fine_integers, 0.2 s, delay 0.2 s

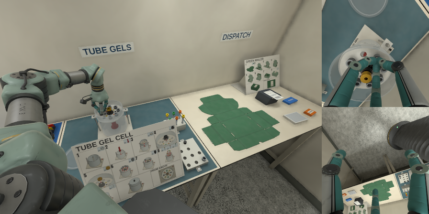R 307 -465 1343, 0 1 -100, 0 100 1, 142, tips 0 -82 147, 71 41 147, -71 41 147. L 395 650 1029, -11 10 -99, -49 86 14, 0, tips 0 10 148, 7 -1 147, -6 0 146. Base. Head 33 40. Camera 92 40 1550, 64 42 -64, 54 -84 0
30667,-46537,134348,-14,-31408,-87,14210,0,-8182,14668,7070,4080,14674,-7071,4081,14674,39467,64979,102873,7818,-29530,-1925,0,0,961,14774,713,-66,14657,-597,-32,14630,0,0,0,5717,7005

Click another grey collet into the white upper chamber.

30841,-46164,134475,-9,-31397,-31,14210,0,-8180,14669,7068,4079,14675,-7068,4079,14675,39127,65281,101413,7772,-29390,-1956,4660,0,-2407,12339,-3029,1710,11097,3120,1777,11052,-5,2,3,5710,7005
